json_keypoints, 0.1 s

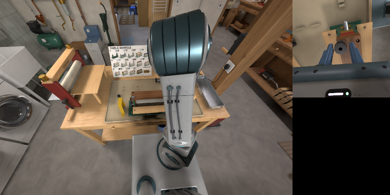R 441 -43 220, 0 1 -100, -99 11 0, 37. Base. Camera -4 145 741, 59 -4 -81, -7 -100 0
{"arm": {"points": [441.3, -44.0, 340.3, 469.7, -46.2, 220.3, 413.2, -39.7, 220.2]}, "base": [0.0, 0.0, 0.000]}

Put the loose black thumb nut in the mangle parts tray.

{"arm": {"points": [440.8, -43.7, 340.2, 464.6, -59.4, 220.2, 418.3, -26.3, 220.2]}}
